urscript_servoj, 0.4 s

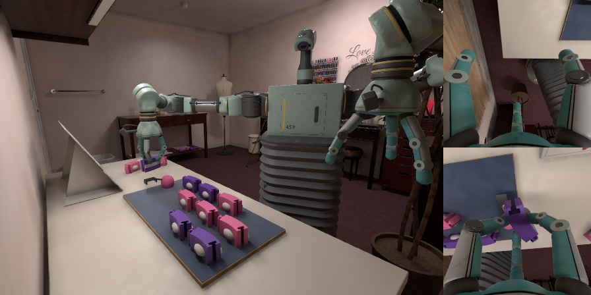R joints 83 88 -74 103 -132 123 -51, 360 -540 129, -1 -1 -100, -92 -40 1, 31, tips 0 -21 145, 24 14 147, -18 9 145. L joints 111 27 -97 82 -111 117 -74, 546 144 233, 0 0 -100, 0 -100 0, 142, tips 0 82 147, 71 -41 147, -71 -41 147. Torso joints 256. Base. Camera 1026 6 356, -91 -35 -22, -35 94 -2
servoj([1.4537, 1.5292, -1.2957, 1.8004, -2.3000, 2.1507, -0.8821]) # right
rq_move(200) # right
set_thumb([0.000, -0.021, 0.145]) # right
set_index([0.024, 0.014, 0.147]) # right
set_middle([-0.018, 0.009, 0.145]) # right
servoj([1.9319, 0.4659, -1.6949, 1.4252, -1.9405, 2.0351, -1.2982]) # left
rq_move(0) # left
set_thumb([0.000, 0.082, 0.147]) # left
set_index([0.071, -0.041, 0.147]) # left
set_middle([-0.071, -0.041, 0.147]) # left
set_torso([0.256])
set_base([0.000, 0.000, 0.0000])

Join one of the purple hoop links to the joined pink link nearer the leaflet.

servoj([1.4089, 1.5989, -1.2611, 1.5695, -2.3433, 2.1747, -0.2532]) # right
rq_move(227) # right
set_thumb([0.000, -0.012, 0.141]) # right
set_index([0.002, 0.001, 0.136]) # right
set_middle([-0.003, 0.007, 0.138]) # right
set_base([0.000, 0.000, -0.0001])
